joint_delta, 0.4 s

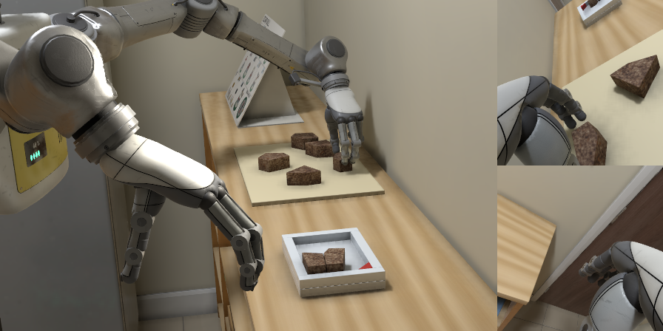R joints 13 137 -34 135 81 -18 52, 473 -480 1090, 0 0 -100, 100 0 0, 104, tips 9 -10 133, 25 112 135, 7 113 135, -11 113 131. L joints 67 83 -106 62 -15 60 73, 590 553 897, 0 0 -100, -42 91 0, 64, tips 12 -10 134, 26 -91 136, 7 -90 135, -11 -44 71. Torso joints 708. Base. Camera 654 -1204 1427, -15 94 -30, 99 14 -6

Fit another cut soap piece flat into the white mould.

R500500500500500500501500 L495497501499502496496486t501493500i500508500m500508500r500500500 B500500500
